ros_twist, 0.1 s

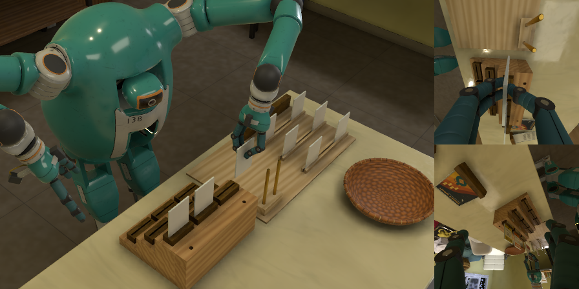R 379 -391 1094, 22 42 -88, -89 45 -1, 126, tips 0 -75 146, 12 74 147, -12 74 147. L 460 94 988, -3 -20 -98, 100 8 -5, 0, tips 0 7 144, 12 -8 146, -12 -8 146. Base. Camera 1231 -852 2025, -52 56 -64, 70 71 5

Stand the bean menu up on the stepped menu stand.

right_twist: {linear: {x: 0.000, y: 0.000, z: 0.000}, angular: {x: 0.00, y: 0.00, z: 0.00}}
right_gripper: {position: 0.126}
right_thumb: {thumb_x: 0.000, thumb_y: 0.000, thumb_z: 0.000}
right_index: {index_x: 0.000, index_y: 0.000, index_z: 0.000}
right_middle: {middle_x: 0.000, middle_y: 0.000, middle_z: 0.000}
left_twist: {linear: {x: 0.021, y: -0.187, z: 0.006}, angular: {x: -0.05, y: 0.11, z: -0.01}}
left_gripper: {position: 0.000}
left_thumb: {thumb_x: 0.000, thumb_y: 0.000, thumb_z: 0.000}
left_index: {index_x: 0.000, index_y: 0.000, index_z: 0.000}
left_middle: {middle_x: 0.000, middle_y: 0.000, middle_z: 0.000}
cmd_vel: {linear: {x: 0.000, y: 0.000}, angular: {z: 0.00}}
